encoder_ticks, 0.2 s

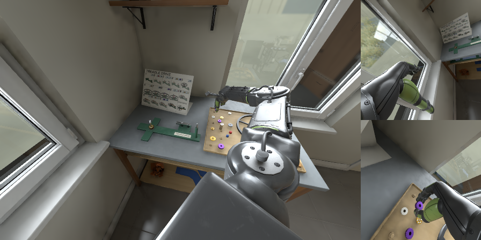R joints 79 87 -108 58 75 -36 46, 357 -780 77, -2 -2 -100, 52 -85 1, 19, tips 15 28 124, 23 61 125, 6 63 125, -10 41 57, -21 40 53. L joints 116 85 -31 130 -54 102 -143, 205 270 500, 24 -11 -97, -87 43 -26, 96, tips 15 12 123, 21 -106 124, 4 -106 125, -13 -107 122, -28 -104 102. Torso joints 401. Base. Head -48 42. Camera 76 -63 617, 50 -55 -67, -74 -67 0
2950,3035,823,2707,2907,1642,2571,19,15,28,124,23,61,125,6,63,125,-10,41,57,-21,40,53,3367,3011,1692,3527,1436,3209,426,96,15,12,123,21,-106,124,4,-106,125,-13,-107,122,-28,-104,102,401,0,0,2048,1503,2526

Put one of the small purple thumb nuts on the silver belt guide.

2957,3062,845,2821,2829,1625,2609,4,16,38,122,22,56,124,6,59,123,-11,42,57,-21,41,51,3367,3011,1692,3528,1436,3208,426,96,15,12,123,21,-106,124,4,-106,125,-13,-107,122,-28,-104,102,401,0,0,2048,1503,2526
